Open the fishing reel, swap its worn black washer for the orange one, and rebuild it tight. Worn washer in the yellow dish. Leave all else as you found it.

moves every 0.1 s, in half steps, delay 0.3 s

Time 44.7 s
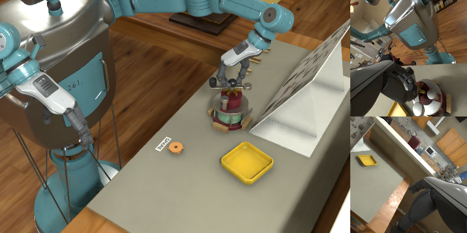C543 R442653408500600500584500445096t515488623i521606624m504606625e363643397 L539691494501600501591499541017t515469624i524438625m506438625e519652557

L500498500498388502500e483470597
L500498500498396502500
L500498500498404500500e476448545
L500498500498408500500
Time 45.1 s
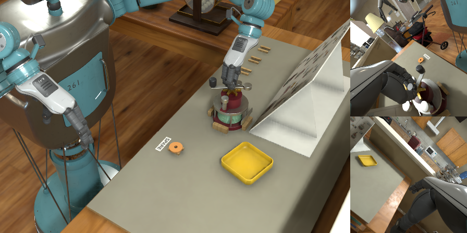C543 R442653408500600500584500445096t515488623i521606624m504606625e363643398 L538691494501600501533499595017t515469624i524438626m506438625e518648581

L500498500498408500500
L500498500500408500500
L500498500502404498500e496472467
L500498500502400498500
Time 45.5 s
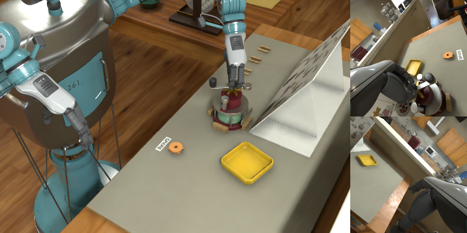C543 R442653408500600500584500445096t515488623i521606624m504606625e363643397 L538691494499600500464499593017t515470624i524438626m506438625e514638587

L500498500500394498500
L500498500500388498500
L500498500502386498500e485468395
L500498500502386500500
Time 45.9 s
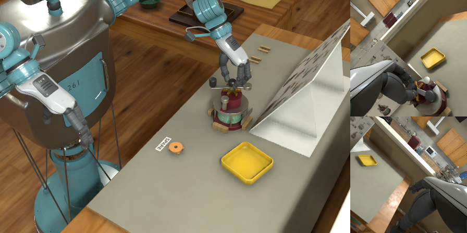C543 R442653408500600500584500445096t515488623i521606624m504606625e363643398 L538691494499600500412499548017t515469624i524438626m506437625e513632577

L500498500502386498500e480492392
L500498500502388498500e477502396
L500498500502388500500e476512404
L500498500500388500500
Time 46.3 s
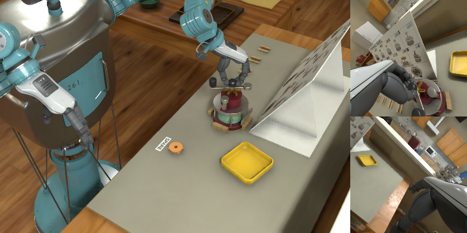C543 R442653408500600500584500445096t515488623i521606624m504606625e363643398 L538691494499600499406499467017t515469624i524438626m506438625e510628555

L500498500500388498500
L500500502502390500500e482542423
L500500500500426500500e478518449
L500498500500470498500
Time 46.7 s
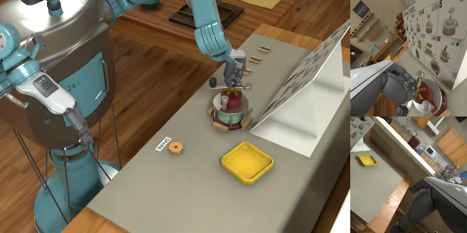C543 R442653408500600500584500445096t515488623i521606624m504606625e363643397 L538691494500600499460499408017t515470624i524438626m506438625e506633537

L500498500
L500498500500500500500
hold
Lt502484496i499509497m500506498
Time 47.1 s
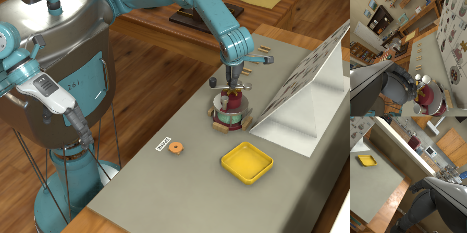C543 R442653408500600500584500445096t515488623i521606624m504606625e363643398 L538691494500600500503500400017t515470624i524438626m506438625e504636530

L500498500500502500500t501493498i499504499m500503499
L500498498500506500500t500501500i500499500m500499500
L500500498500540500500
L500500498500584500500t500502500i500498500m500499500
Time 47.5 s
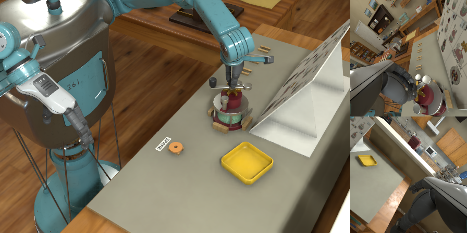C543 R442653408500600500584500445096t515488623i521606624m504606625e363643398 L538691494500600500503500400017t515470624i524438626m506438625e504636530

L500500500498608500500t500502500i500498500m500498500e505442567
L500500500498612500500t500504500i500497500m500496500
L500498500500612500500t500502500m500497499
L500498500500614500500i500496500e514474595
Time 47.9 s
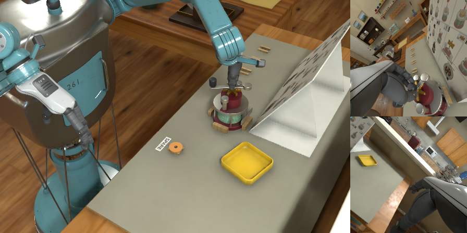C543 R442653408500600500584500445096t515488623i521606624m504606625e363643398 L538691494500600500463500407021t515472624i524435626m506436625e504628539

L498500502500614500500i500498499m500499500
L498502502500612502500e518502607
L500500502500612502500m501499501
L500500502500612500500t500501500
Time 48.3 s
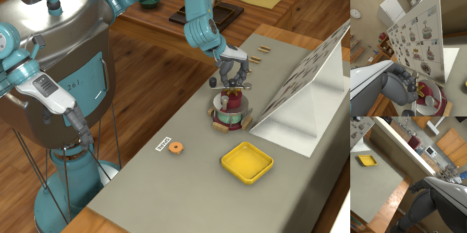C543 R442653408500600500584500445096t515488623i521606624m504606625e363643397 L538691494500600500406500465027t515474624i524432626m506433625e507623558

L500502502500608500500e516540595
L502502502500602502500
L504502502500596502500
L504502501498592502500e521568537
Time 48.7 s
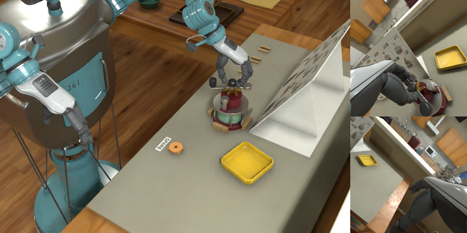C543 R442653408500600500584500445096t515488623i521606624m504606625e363643398 L538691494500600501411500545028t515475624i524431625m506431626e511629579

L504502501500590502500
L504502502500592502500
L502500500500594500500
L502502500500600500500
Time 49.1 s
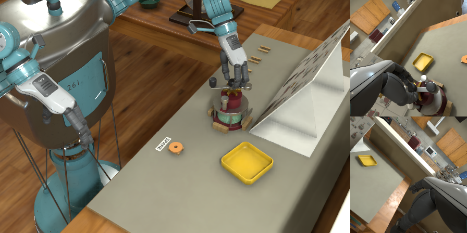C543 R442653408500600500584500445096t515488623i521606624m504606625e363643398 L538691494500600500461500592029t515475624i524431625m507431626e515641587

L500502498500608500500
L500502498500614500500
L500500498500614500500e504512377
L500502500502614500500
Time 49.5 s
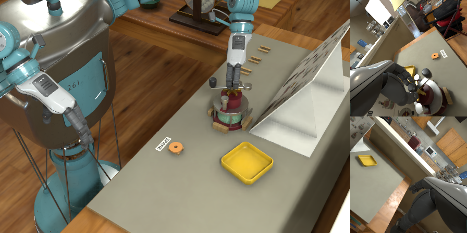C543 R442653408500600500584500445096t515488623i521606624m504606625e363643398 L539691494500600501530499595029t515475624i524431625m507431626e519650578

L500502500502614498500
L498502498502586498500
L496500499502542498500
L500498502
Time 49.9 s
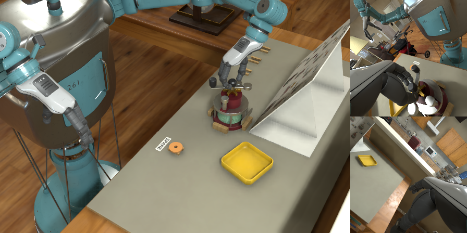C543 R442653408500600500584500445096t515488623i521606624m504606625e363643398 L539691494500600499591501542029t515475624i524431625m507431626e518653550

hold
hold
Lm500501500
Lt500496501i500504501m500506500
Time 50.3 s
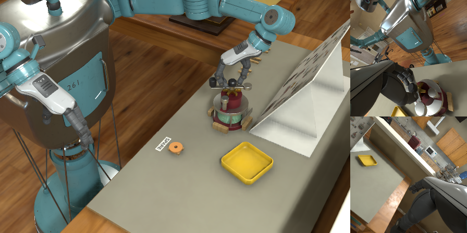C543 R442653408500600500584500445096t515488623i521606624m504606625e363643398 L538691494500600499599500515029t515475624i524431625m507431626e515653543

L500500502
Lt500496500i500505500m500506500
L500500500500498500500t500494500i500507500m500506500
Lt500499499i500507499m500501499
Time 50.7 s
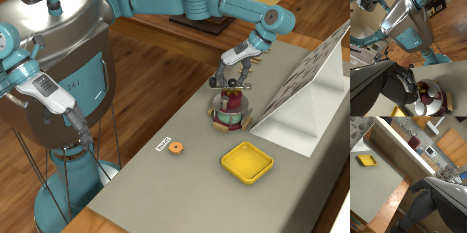C543 R442653408500600500584500445096t515488623i521606624m504606625e363643398 L538691494500600500599500515025t515474624i524433626m507435626e515653543

L500500500500498500500t500497499i499502499m500503498
L502500500502494500500t501489497i499504498m499506497
L502500500500484500500t501482494i498507497m499509496
L502500500500448500500t501486496i499507498m499508497e518494577
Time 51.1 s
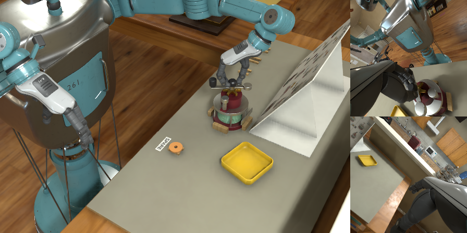C543 R441653408500600500584500445096t515488623i521606624m504606625e363643398 L538691494500600500599500516020t515472625i525438626m507437626e515653543

L502500502500410500500t501486496
L500500502500390500500t501485496i498509498m500509497
L500498500498386500500t502483495i498510497m500510496e505490636
L500498500498386500500t502482494
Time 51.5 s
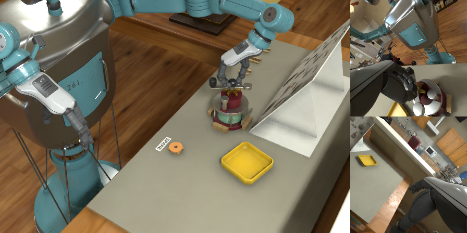C543 R442653408500600500584500445096t515488623i521606624m504606625e363643398 L539691494501600501591499541017t515470624i524437625m506438625e519652557

L500500502498388500500t502481494e483470599
L500498502498396500500
L500498500496404499500e478454546
L500500500498408502500
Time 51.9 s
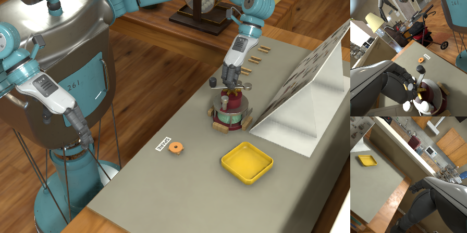C543 R442653408500600500584500445096t515488623i521606624m504606625e363643398 L538691494501600502532498595017t515470624i524438625m506438625e518648581

L500498500498410502500e479446507
L498500500500410500500
L498500500500404498500e494468465
L498500500500398500500
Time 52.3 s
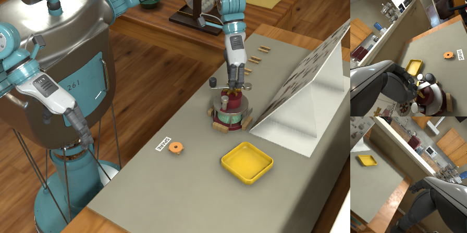C543 R442653408500600500584500445096t515488623i521606624m504606625e363643397 L538691494499600501464499593017t515470624i524438625m506438625e514638587

L500500500500394500500
L500500498502390500500
L498498498502386500500
L500500498502386498500e482480391
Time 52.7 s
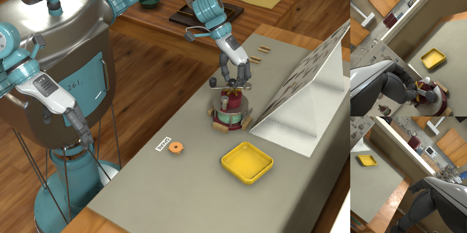C543 R442653408500600500584500445096t515488623i521606624m504606625e363643398 L538691494499600500412499547017t514470624i524438625m506438625e513631577

L500500498502386498500
L498498500502386500500e475500394
L500500498500386500500
L500500498502386500500
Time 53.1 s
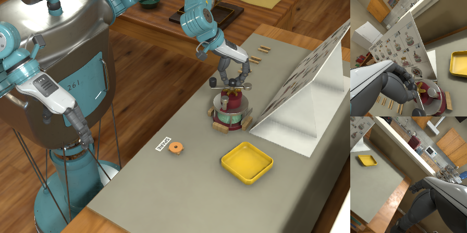C543 R442653408500600500584500445096t515488623i521606624m504606625e363643398 L538691494500600499405500468017t514470624i524438625m506438625e510628556

L500498498502386500500e485544417
L500500500502390502500t505481494e476536422
L498500500500424500500
L498498498500468500500e487508474
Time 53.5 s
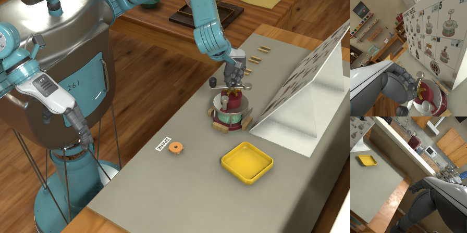C543 R441653408500600500584500445096t515488623i521606624m504606625e363643398 L538691494500600500460500409017t514470624i524438625m506438625e506633537

hold
Lt503483495i498508497m500509497
L500500498500500500500t503485495m500508497
L500500500t501494499i499503499m500503499
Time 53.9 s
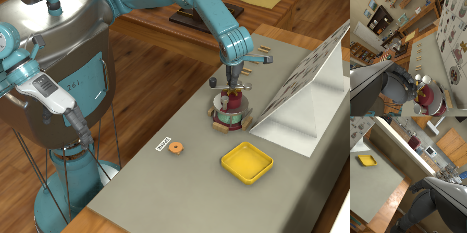C543 R442653408500600500584500445096t515488623i521606624m504606625e363643398 L538691494500600500503500400017t515470624i524438625m506438625e503636530

L500500500500506500500t500501500i501500500m499500500
L500500500500540500500t500501500i501499500m500499500
L500500500500582500500t500501500i500499500m500498500
L500500500500608500500t500502500i500498500m500498500e503442567
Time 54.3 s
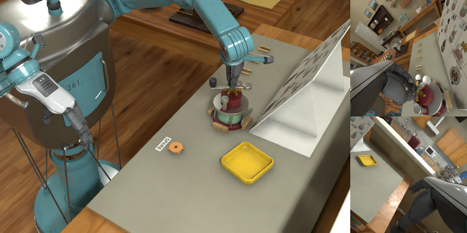C543 R442653408500600500584500445096t515488623i521606624m504606625e363643398 L538691494500600500501500400019t515471624i524437625m506438626e503636530

L498500500500614502500t500504500i500496500m500496499
L498500502500614502500
L500500502500612500500t500502500i500497500m500497500e514474595
L500498500500612500500
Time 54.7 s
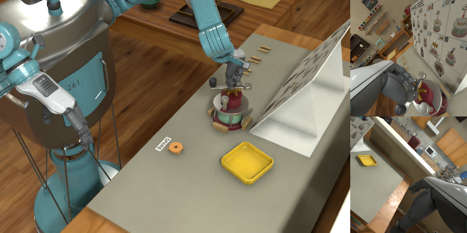C543 R441653408500600500584500445096t515488623i521606624m504606625e363643398 L538691494500600500436500423024t515474624i524435625m506435626e504626543

L498500500500612502500t500499500m500499500e518502607
L498500502500612502500
L500502502500612502500e519530605
L500500502498608502500
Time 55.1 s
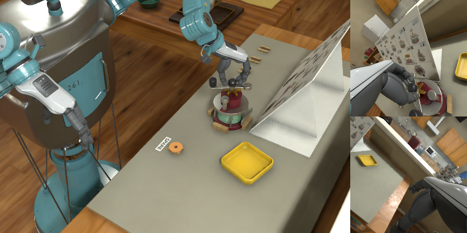C543 R442653408500600500584500445096t515488623i521606624m504606625e363643397 L538691494500600500400500495029t515476624i524432625m506432625e508623563

L502500502498602500500
L502502502500596500500
L504502501500592502500e520562535
L504502501500592502500e524570513
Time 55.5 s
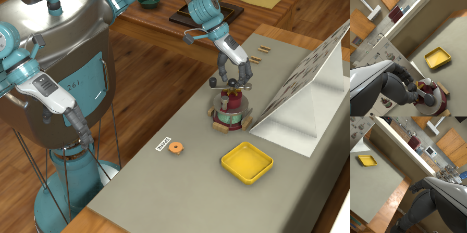C543 R442653408500600500584500445096t515488623i521606624m504606625e363643398 L538691494500600500427500568028t515475624i524432625m506431625e511631583

L504502501500592502500
L502502500500594500500
L500502500500600500500
L500502500500608500500
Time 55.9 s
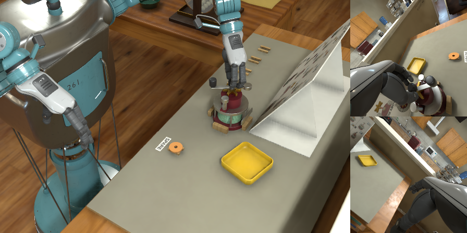C543 R442653408500600500584500445096t515488623i521606624m504606625e363643398 L538691495500600501485499599028t515475624i524432625m506431625e516644587

L500500500500614500500e513520401
L500500498500614500500
L500500498502614498500
L500502498502614498500
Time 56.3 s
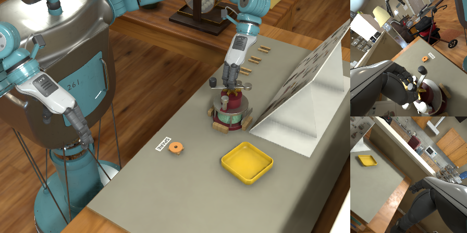C543 R442653408500600500584500445096t515488623i521606624m504606625e363643398 L538691495500600500558500582028t515475624i524432625m506431625e520651573

L498500500502586498500
L496500499504542499500
hold
hold
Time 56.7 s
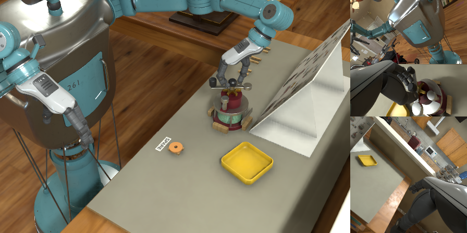C543 R442653408500600500584500445096t515488623i521606624m504606625e363643398 L538691494499600498598501520028t515475624i524432625m506431625e516653546

hold
Lt500499500i500501500
Lt500495500i500506500m500505500
hold
